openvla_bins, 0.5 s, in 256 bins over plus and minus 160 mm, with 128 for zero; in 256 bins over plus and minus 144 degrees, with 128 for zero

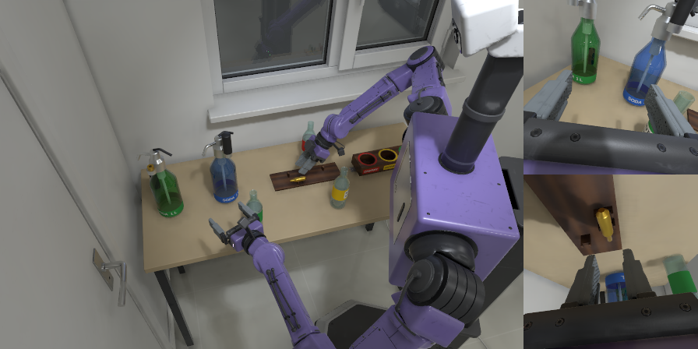R 150 -28 1396, -54 68 50, 24 69 -68, 32. L -103 122 1106, -59 -47 66, 80 -44 41, 94. Base. Camera 1075, -2 -70 -72

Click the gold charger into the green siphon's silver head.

127 151 152 128 128 128 88 128 128 128 128 128 128 255 128 128 128
